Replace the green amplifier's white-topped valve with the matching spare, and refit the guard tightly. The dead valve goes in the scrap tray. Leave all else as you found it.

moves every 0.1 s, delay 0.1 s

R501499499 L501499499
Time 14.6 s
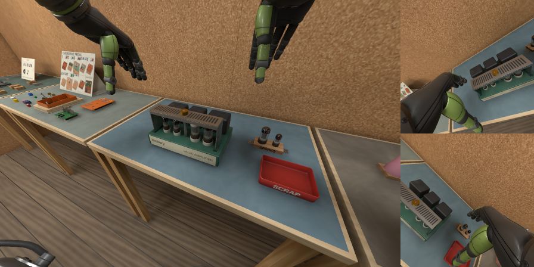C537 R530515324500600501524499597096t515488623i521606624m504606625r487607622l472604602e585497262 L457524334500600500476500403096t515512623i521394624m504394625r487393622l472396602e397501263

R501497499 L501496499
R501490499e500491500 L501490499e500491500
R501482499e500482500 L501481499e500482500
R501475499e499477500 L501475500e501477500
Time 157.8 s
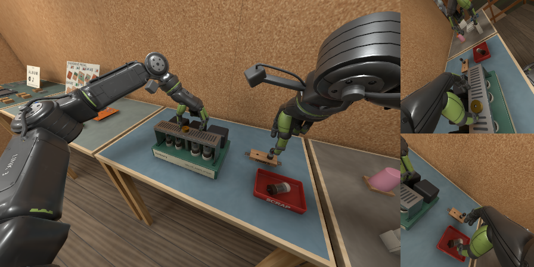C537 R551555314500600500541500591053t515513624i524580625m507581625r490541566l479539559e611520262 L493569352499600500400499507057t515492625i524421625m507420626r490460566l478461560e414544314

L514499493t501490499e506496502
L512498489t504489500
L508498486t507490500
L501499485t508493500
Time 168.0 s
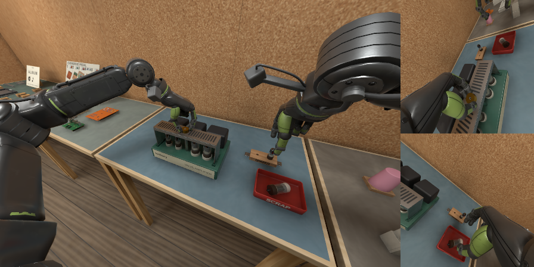C537 R551556314500600500541500591053t515513624i524580625m507581625r490541566l479539559e611520261 L487570350500600500406501465018t522470624i524435626m507439625r490458556l478459551e402541306

L501498498500495500500
Lt491467485m499515493r500499500
hold
hold
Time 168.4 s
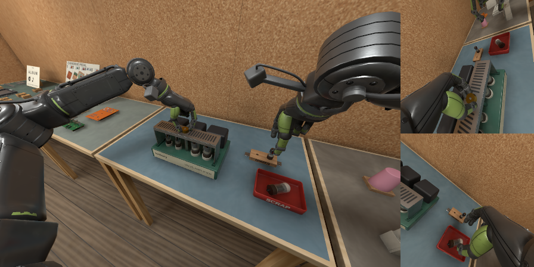C537 R551555314500600500541500591053t515513624i524580625m507581625r490541566l479539559e611520261 L487570350501600501405501468018t522471624i524436625m507439626r489457556l478458551e402542306

Lt492467485
Lt495480493i499511497m500510496
Lt499496499i500502499m500502499
L500497499t500502500i500498500m500498500
Lt500503500i500496500m500496500
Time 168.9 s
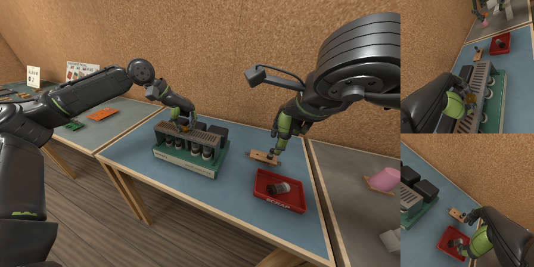C537 R551555314500600500541500591053t515513624i524580625m507581625r490541566l479539559e611520262 L487570351500600501406501467019t521471624i524435626m506439626r490457556l478458551e402542306

L500495498500499500500t498507500i499493500m500489500r500501501l500501501
L501491498500496500500t496520500i499481500m500477499r500500503
L500487499500493500500t495518500i500484500r500501505l501502505
L499482498499490500500t496511500m500488500r500501503l501501504
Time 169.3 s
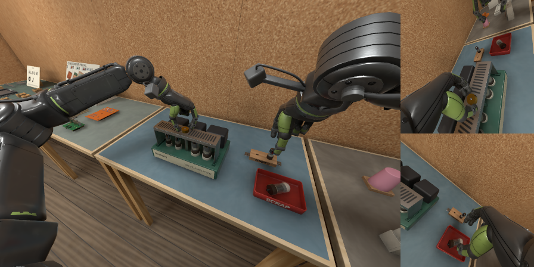C537 R551555314500600500541500591053t515513624i524580625m507581625r490541566l479539559e611520262 L487568351500600501406501465038t519480625i523426626m506427626r490458557l478459551e403541306

L496478495499487501500m500497500r500502506l501501506
L489474491500485501500
L482472487500485500500r500501505l500501504e488486485
L479471485500486500500r500500502l500500502
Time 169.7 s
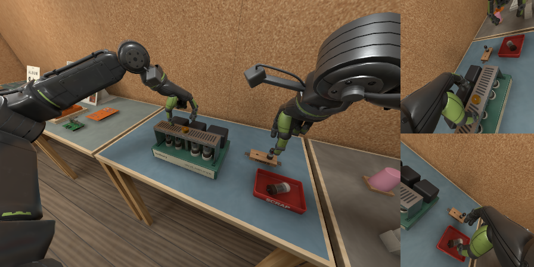C537 R551556314500600500541500591053t515513624i524580625m507581625r490541566l479539559e610520262 L484559349500600499414499448061t516491625i524415626m506415625r490459564l479461558e401537304

L480474485500488500500
L485480488500491500500
L490486492500494500500
L496493496500497501500
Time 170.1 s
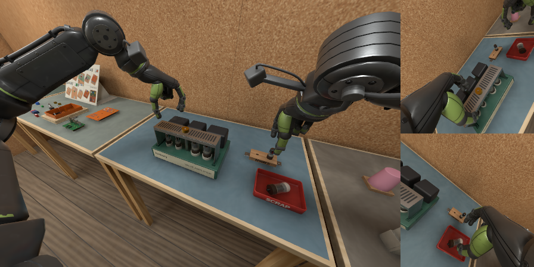C537 R551555315500600500541500591053t515513624i524580625m507581625r490541566l479539559e611520262 L476549343500600500425500434061t516491625i524415626m506415625r490460566l478461560e397533298

L499497498500499501500
hold
hold
hold
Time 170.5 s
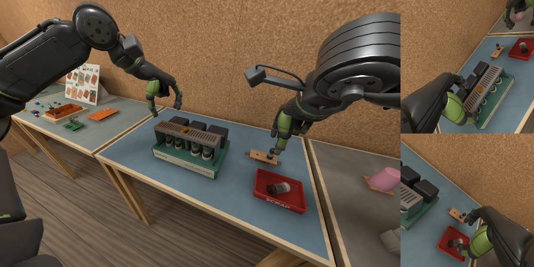C537 R551555315500600500541500591053t515513624i524580625m507581625r490541566l479539559e611520262 L475547343500600500427499432061t516491625i524415626m506415625r490460566l478461560e396532297

hold
hold
hold
hold
